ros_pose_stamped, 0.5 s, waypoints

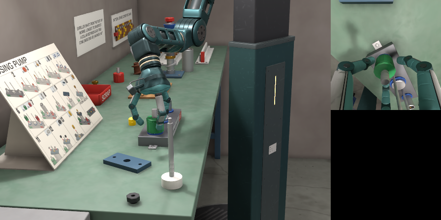R -63 456 67, 5 -4 -100, 93 -36 6, 60, tips 0 -38 152, 33 19 152, -34 19 152. Base. Camera -978 1290 477, 69 -66 -29, -70 -71 -3
pose: {position: {x: -0.0626, y: 0.4565, z: 0.0668}, orientation: {x: 0.826, y: 0.563, z: 0.009, w: 0.032}}
gripper: {position: 0.0599}
thumb: {thumb_x: 0.0000, thumb_y: -0.0377, thumb_z: 0.1523}
index: {index_x: 0.0330, index_y: 0.0190, index_z: 0.1523}
middle: {middle_x: -0.0337, middle_y: 0.0195, middle_z: 0.1522}
base: {forward: 0.0000, left: 0.0000, turn_left: 0.000}

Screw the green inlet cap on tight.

pose: {position: {x: -0.0648, y: 0.4562, z: 0.0659}, orientation: {x: 0.788, y: 0.615, z: 0.003, w: -0.002}}
gripper: {position: 0.0581}
thumb: {thumb_x: 0.0000, thumb_y: -0.0367, thumb_z: 0.1523}
index: {index_x: 0.0324, index_y: 0.0191, index_z: 0.1520}
middle: {middle_x: -0.0317, middle_y: 0.0185, middle_z: 0.1522}
base: {forward: -0.0001, left: 0.0000, turn_left: 0.000}
